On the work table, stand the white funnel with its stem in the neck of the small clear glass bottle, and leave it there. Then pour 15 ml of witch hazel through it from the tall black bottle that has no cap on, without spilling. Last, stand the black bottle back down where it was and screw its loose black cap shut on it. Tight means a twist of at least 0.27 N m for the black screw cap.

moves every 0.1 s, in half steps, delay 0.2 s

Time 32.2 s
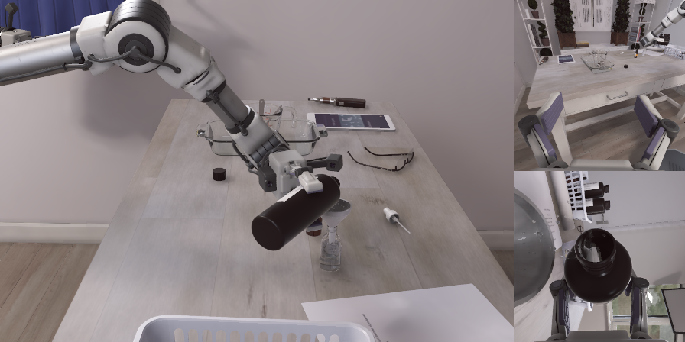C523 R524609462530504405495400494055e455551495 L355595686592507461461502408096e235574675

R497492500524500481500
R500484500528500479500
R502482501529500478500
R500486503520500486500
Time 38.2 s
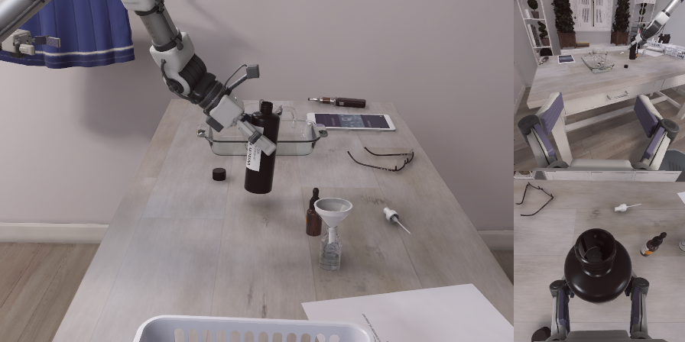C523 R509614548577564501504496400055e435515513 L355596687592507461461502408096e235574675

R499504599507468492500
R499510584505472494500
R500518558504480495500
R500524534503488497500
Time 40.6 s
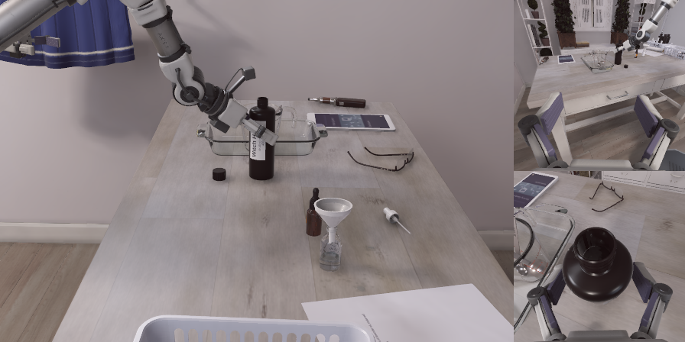C523 R508621580576558529536500407087e434523535 L355596687592507461461502408096e235574675

R430484477498492509500
R431490483494484516500
R446500496489472528500
R458510506483460535462
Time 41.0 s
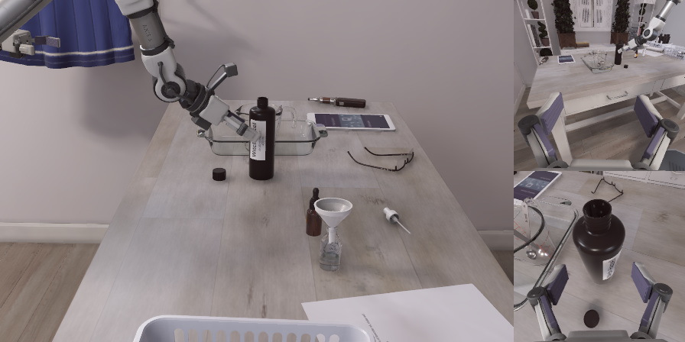C523 R497618576574560530538500407087e430516533 L354596687592507461461502408096e235574675

R470514511477452539500
R472512511473446538500
R476508503467444535500
R479506497461444530500
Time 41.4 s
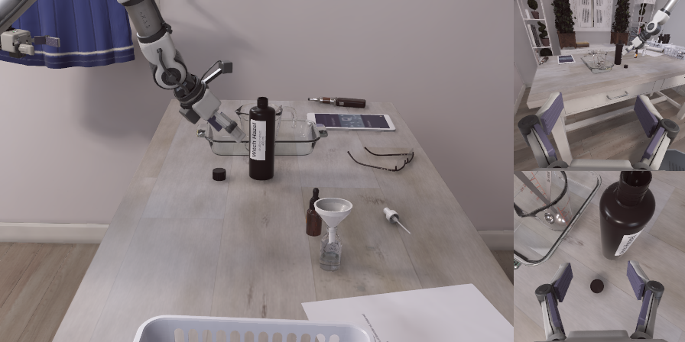C523 R488619577551577538559501420066e429512525 L354596686592507461461502408096e235574675

R481502489457446526500
R481502489456446523500
R486506488458452519500
R492512488460458516500
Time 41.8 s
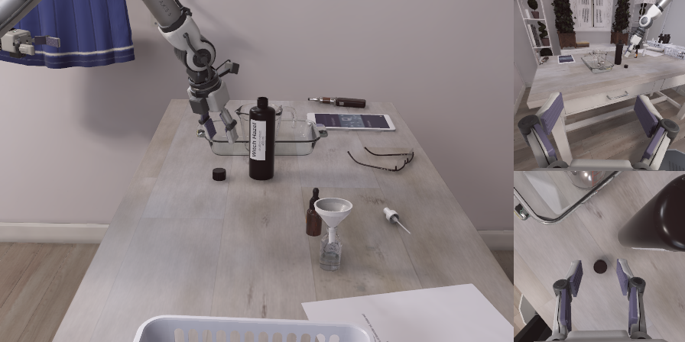C523 R483621577519594529585499448049e430514526 L354596687592507461461502408096e235574675

R498522490468470512500
R502528491478480510500
R505528494
R504520495496496502500
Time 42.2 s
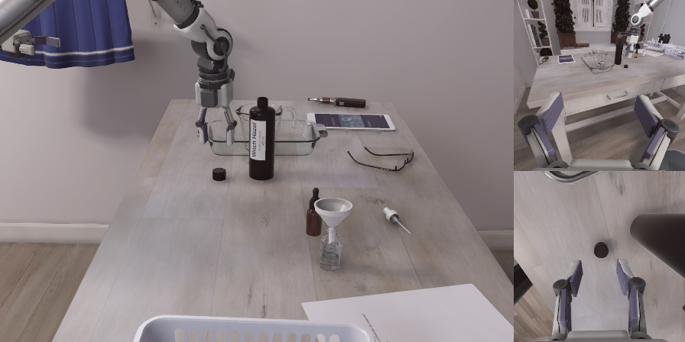C523 R481623576502600505597499476049e431520536 L354596687592507461461502408096e235574675

R503510497
hold
R500500497
hold
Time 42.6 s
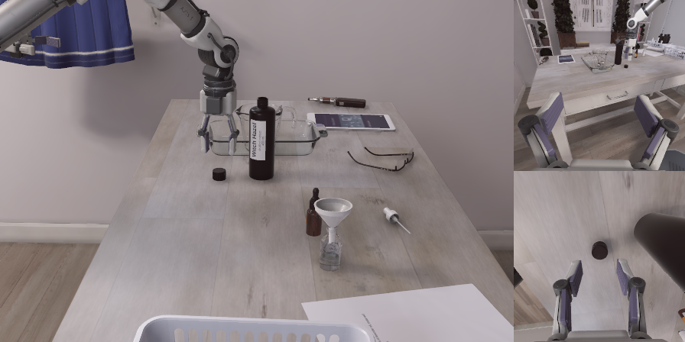C523 R482628575499600499598500481049e433524539 L355596687592507461461502408096e235574675

hold
hold
hold
hold
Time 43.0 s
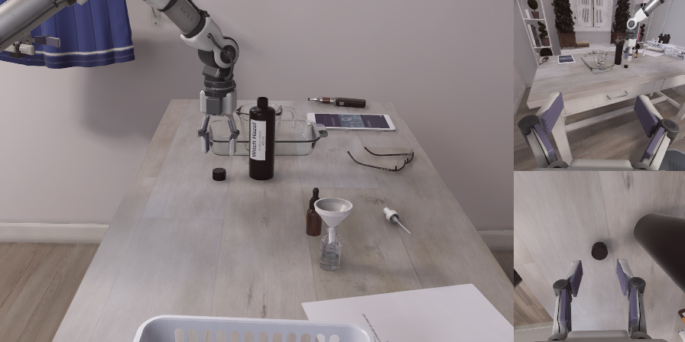C523 R482628575500600499598500481049e433524539 L354596687592507461461502408096e235574675

R501500496
hold
hold
hold
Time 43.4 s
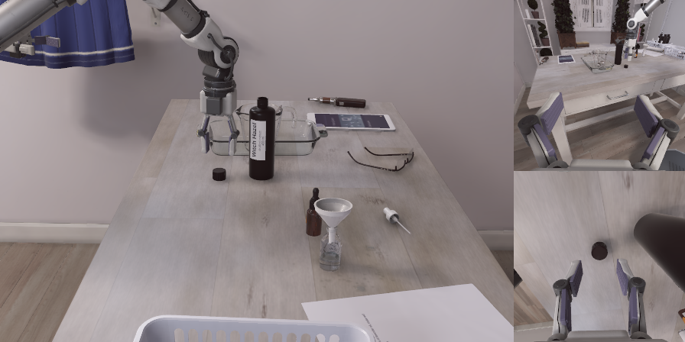C523 R482628575500600499598500481049e433524538 L354596687592507461461502408096e235574675

R498508499
R498522499
R500540497
R501550498
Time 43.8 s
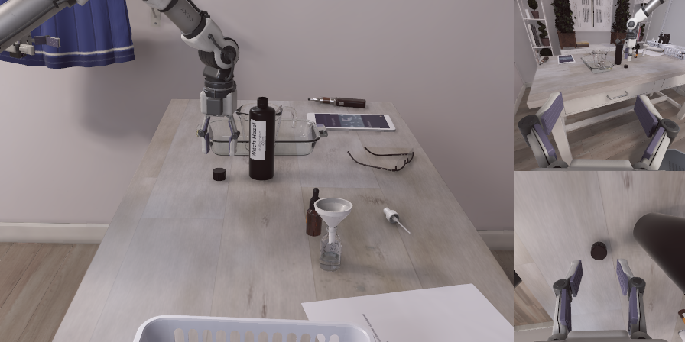C523 R483629575500600499598500481049e433525539 L354596687592507461461502408096e235574675

R500550497
R498542499
R498530499
R500518497
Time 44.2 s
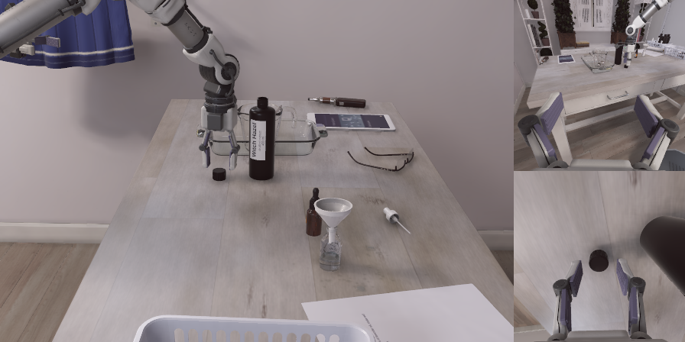C523 R483637575499600499598500481049e436530541 L355596687592507461461502408096e235574675

hold
hold
hold
R500498497501500498460
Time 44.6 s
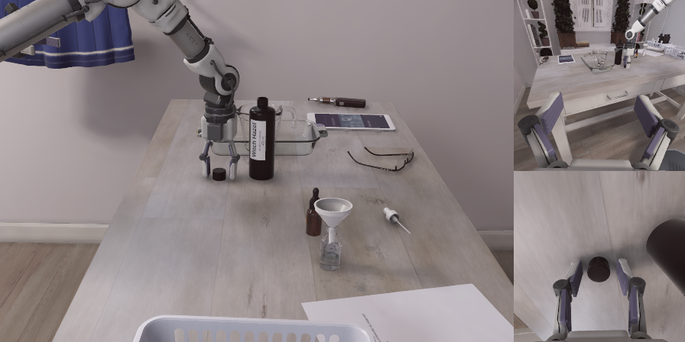C523 R483643575500600499598500481050e437533542 L355596687592507461461502408096e235574675

R500498497500500500460
R500498497500500500460
R498500499500500500470
hold
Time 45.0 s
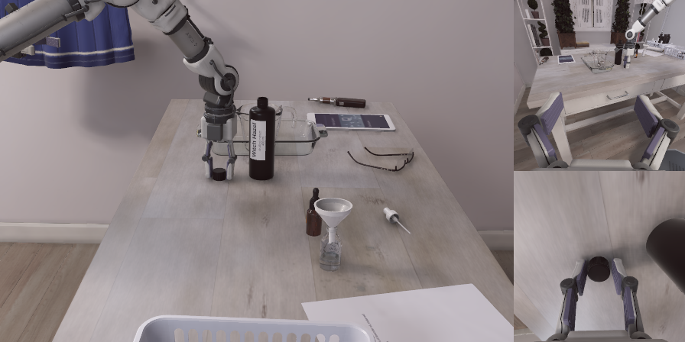C523 R483643575500600500598500481029e437533542 L355596687592507461461502408096e235574675

hold
hold
hold
hold
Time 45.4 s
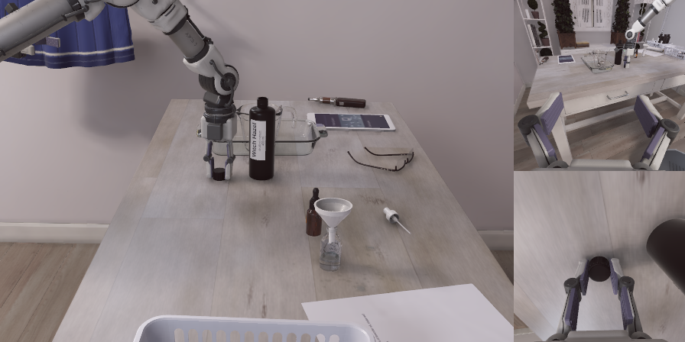C523 R483643575500600499598500481029e437533542 L354596687592507461461502408096e235574675

hold
R500488497
R500474497
R500448497
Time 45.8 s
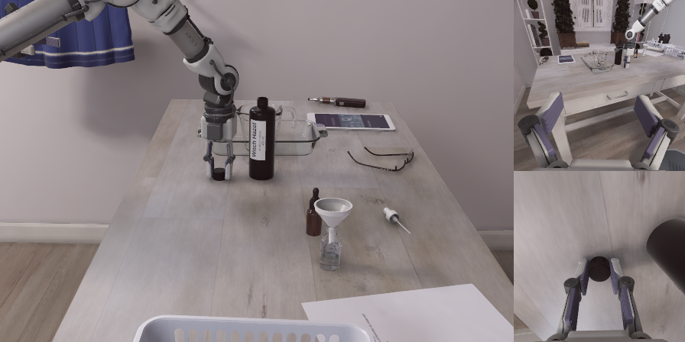C523 R483643575500600499598500481029e437533542 L355596687592507461461502408096e235574675

R498428496
R501408496
R503398497
R507390498
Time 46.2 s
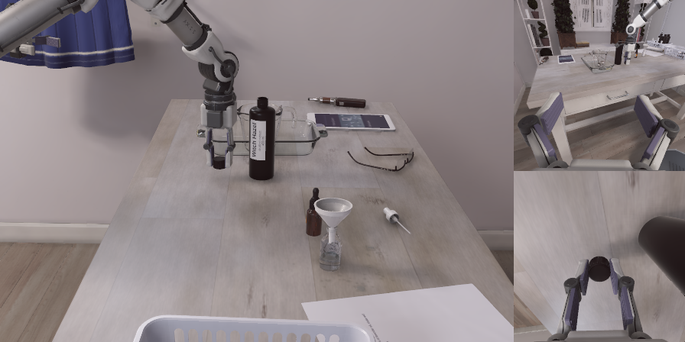C523 R483634575500600500598500481029e434527540 L355596687592507461461502408096e235574675

R511390499
R520396501
R530404502
R544416504
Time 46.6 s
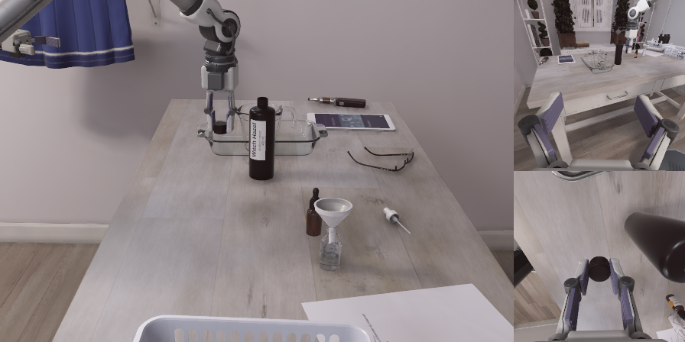C523 R484615575500600500598500481029e429517535 L354596687592507461461502408096e235574675

R554432504
R564456505
R567476508
R560494507
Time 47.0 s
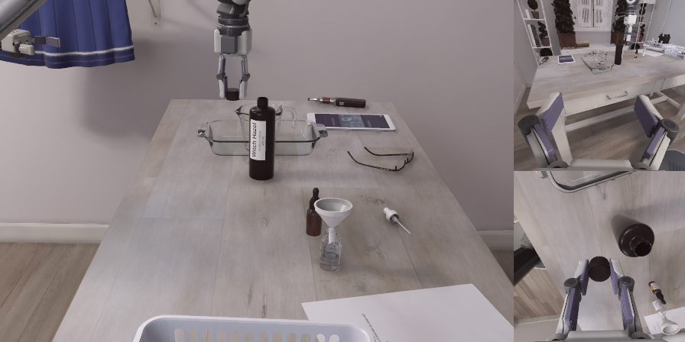C523 R492594577500600500598500481029e430517534 L354596687592507461461502408096e235574675

R550504506
R534508500
R520506498
hold
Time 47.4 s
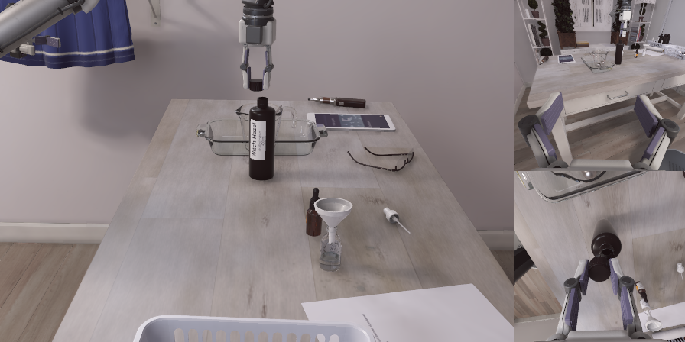C523 R503591578499600499598500480029e437530538 L355596687592507461461502408096e235574675

R500502497
hold
hold
hold
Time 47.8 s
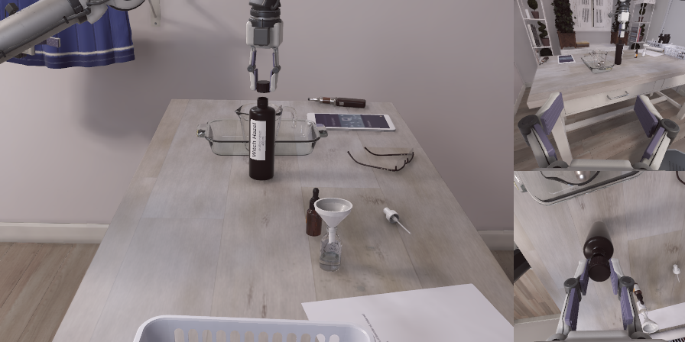C523 R507592579500600499598500481029e439534539 L355596687592507461461502408096e235574675

R498504496
R497510495
R495516496
R495520496
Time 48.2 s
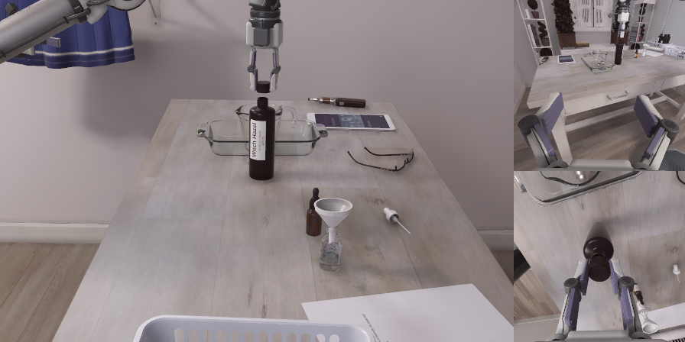C523 R507592579500600499598500481029e439534539 L355596687592507461461502408096e235574675

R497524497
R498526496
R498528496
R498526496
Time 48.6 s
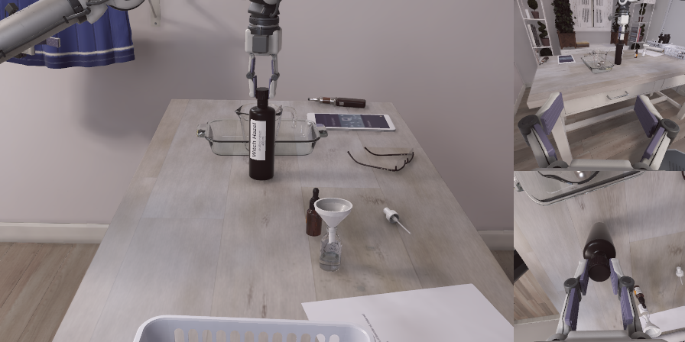C523 R507596579500600499598500481029e439534539 L355596687592507461461502408096e235574675

R498522496
R498522496500504500500
R500524497500522500500
R500524497500544503500
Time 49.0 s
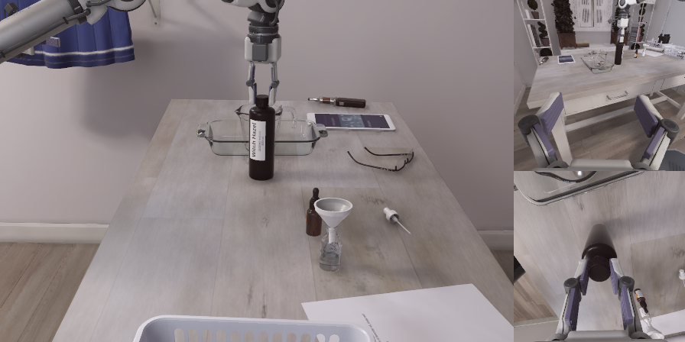C523 R507600579500600500598499481029e439534539 L354595686592507461461502408096e235574675

R501524498500570503500
R500524497500592503500
R500524497502590501500
R500524497502554501500
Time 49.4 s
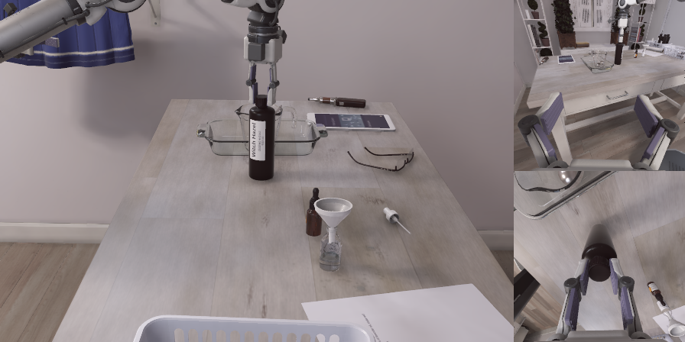C523 R507600579500600500589500454029e440535539 L354596686592507461461502408096e235574675

hold
R500524497500504503500
hold
hold
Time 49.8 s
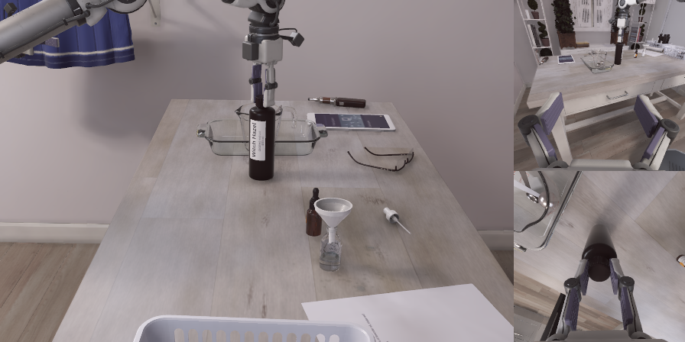C523 R507600579500600500563500422029e440536539 L354595686592507461461502408096e235574675

R500514497
R500508497500500500519
R500504497
R500500497502496501500
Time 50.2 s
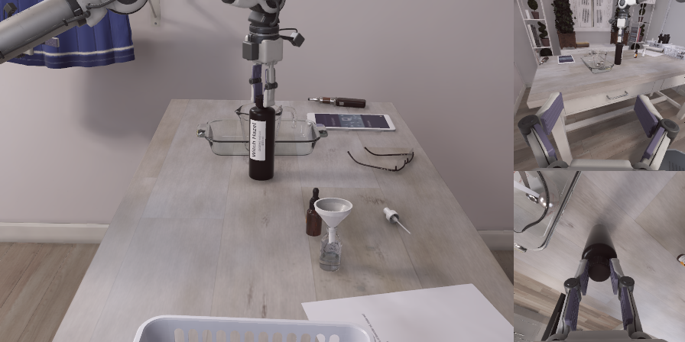C523 R507600579500600500562500422029e440536539 L354596686592507461461502408096e235574675

R498492496502478501500
R497492495500456500500
R498496496500426500500
R500500497500404500500
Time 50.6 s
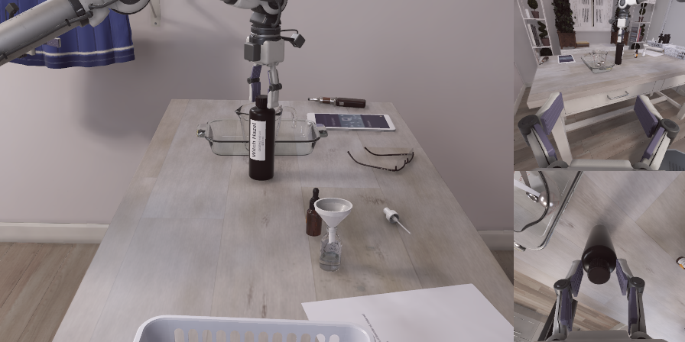C523 R507600579499600500567501426048e440535539 L355596687592507461461502408096e235574675

R500502497500392500500
R498500496500390500500
R498498496502388501500
R498498496502390501500
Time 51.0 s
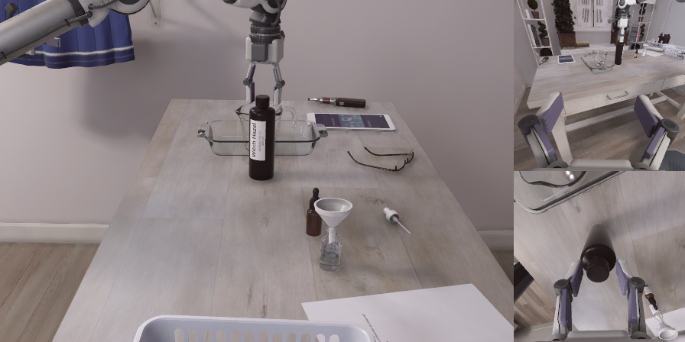C523 R507600579499600499595500469048e440536539 L355596687592507461461502408096e235573675

R498500496502390501500
R498500496500390500500
R498500496500388500500
R498498496500390500500
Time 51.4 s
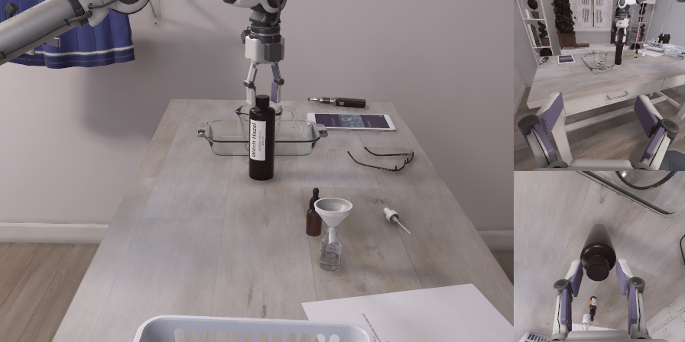C523 R507600579499600499584501554048e440535539 L355596687592507461461502408096e235573675

R498500496500392500500
R498500496502388501500
R498500496502390501500
R498500496500390500500
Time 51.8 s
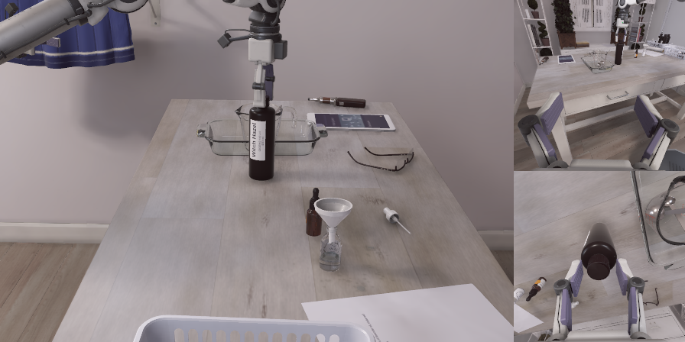C523 R507600579500600499521501598048e440535539 L355596687592507461461502408096e235573675

R498500496500390500500
R497498497500390500500
R500498497500388500500
R500498497500388500500
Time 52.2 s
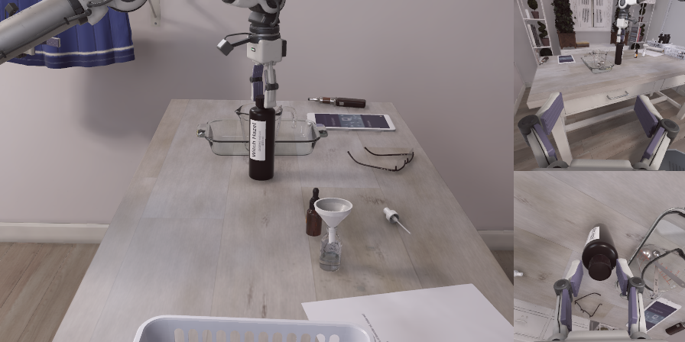C523 R507600579500600499446501584048e439534539 L355596687592507461461502408096e235574675

R498500496502390501500
R498500496502390501500
R498500496500390500500
R498500496501388498500
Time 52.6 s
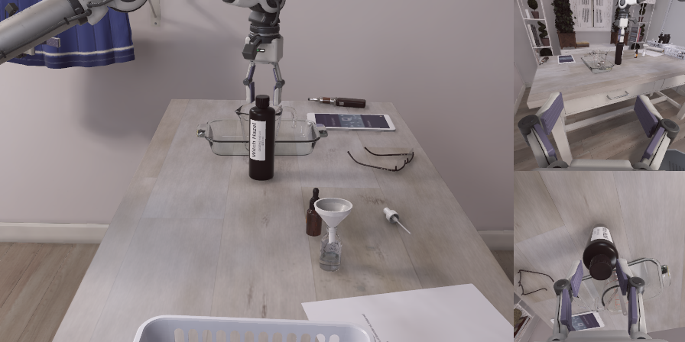C523 R507600579500600500402500521048e440535539 L355596687592507461461502408096e235574675

R497500497500388500500
R500498497500390500500
R500498497500390500500
R498500496502390501500
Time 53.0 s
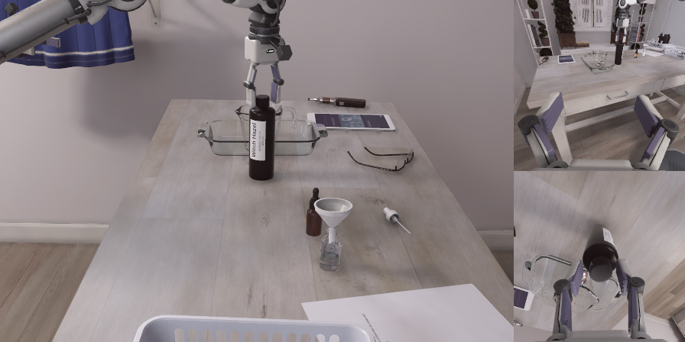C523 R507600579500600500416500445048e440534538 L355596687592507461461502408096e235574675

R498500496502390501500
R498500496500394500500
R498498496501412498500
R497498497501434498500
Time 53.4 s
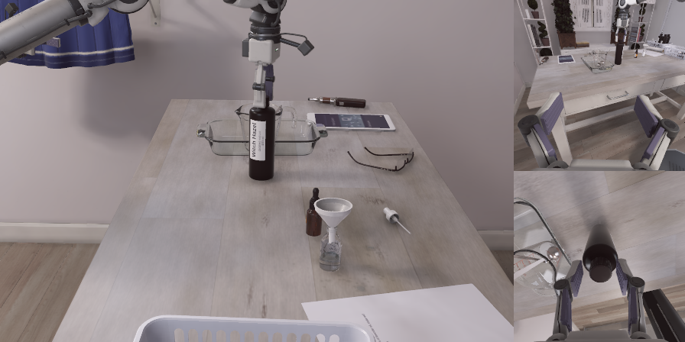C523 R507600579499600500479500402048e440535539 L355596687592507461461502408096e235574675

R498498496500464500500
hold
hold
hold
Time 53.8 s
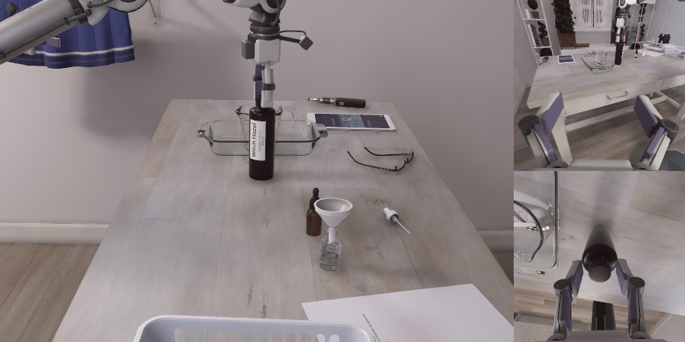C523 R507600579500600500526500404048e440535539 L355596687592507461461502408096e235574675

hold
R498500496500500500460
R498500496500500500460
R498500496502500501460
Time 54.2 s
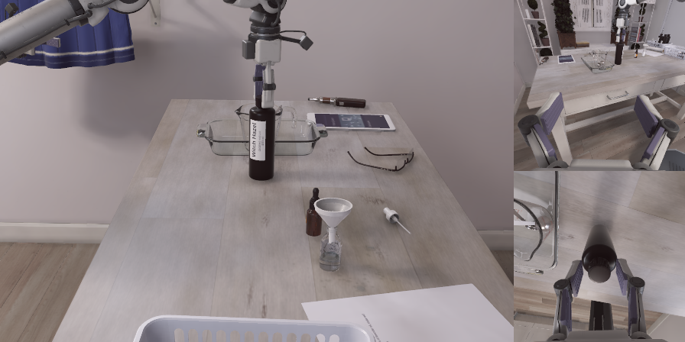C523 R507600579500600500528500404048e440535539 L355596687592507461461502408096e235574675

R498498496502500501471
hold
hold
R497504497
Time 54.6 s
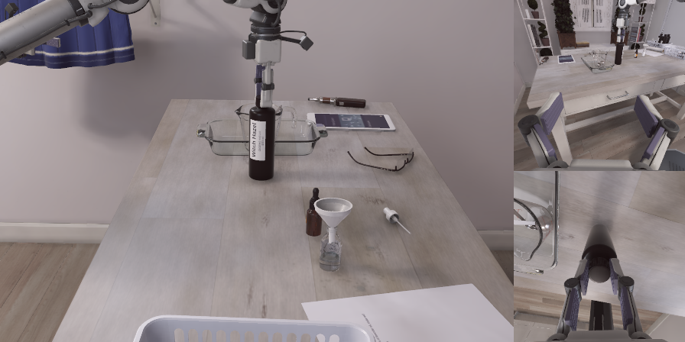C523 R507600579499600500528500404029e440535539 L355596687592507461461502408096e235574675

R497514497
R497520497500512500500
R498520496500532500500
R500522497502558501500
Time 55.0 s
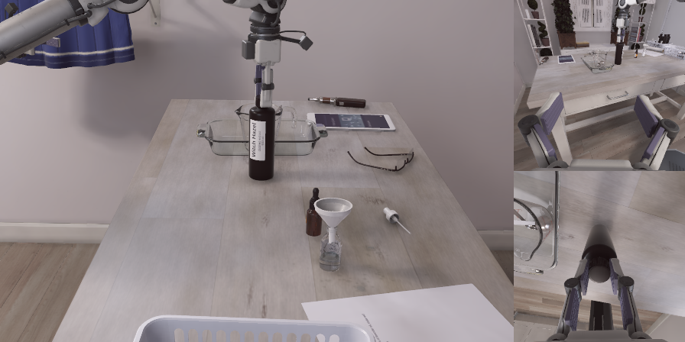C523 R507600579500600500528500404028e440535539 L354595687592507461461502408096e235574675

R500522497502584501500
R500522497502600501500
R500524497502606501500
R500524497500606500500
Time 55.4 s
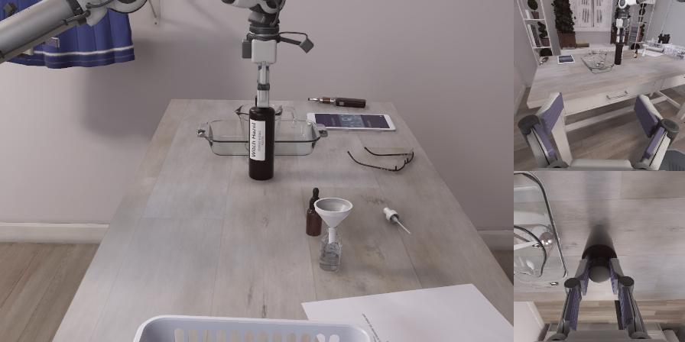C523 R507600579500600500500500400028e440535539 L354596686592507461461502408096e235574675

R500524500500608500500
R500524500500606500500
R501526498500608500500
R501526498500608500500
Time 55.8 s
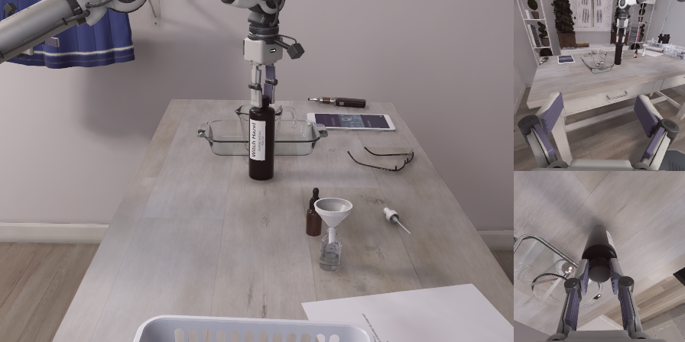C523 R507600578500600500426501433028e440535539 L354595686592507461461502408096e235574675

R503526500500608500500
R503526500500608500500
R503528500500606500500
R503528500500606500500
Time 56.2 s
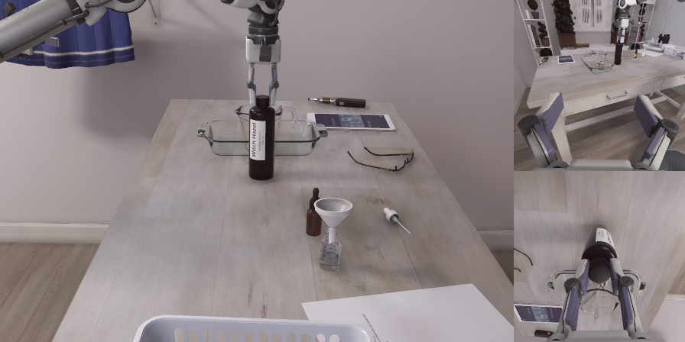C523 R507600578501600500400501503028e440535539 L354595686592507461461502408096e235574675

R503528500500608500500
R504528498500608500500
R504530498500608500500
R504530498500608500500
